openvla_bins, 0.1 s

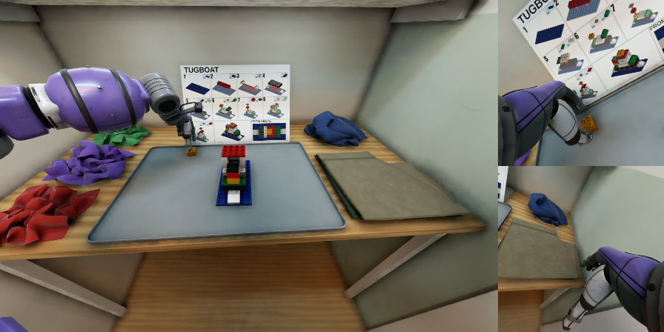R 451 56 254, 0 77 64, 48 -56 68, 96, tips 15 -12 123, 21 106 124, 4 106 125, -13 107 122. L -211 -85 597, 0 77 64, 17 63 -76, 45, tips 15 -17 124, 24 -77 126, 6 -78 125, -10 -40 66. Base. Head 21 39. Camera 370, 0 -77 -64

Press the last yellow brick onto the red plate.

128 128 128 128 128 128 255 128 128 128 128 128 128 128 128 128 128 128 128 128 128 129 128 128 128 100 128 128 128 128 128 128 128 128 128 128 128 128 128 128 128 128 128
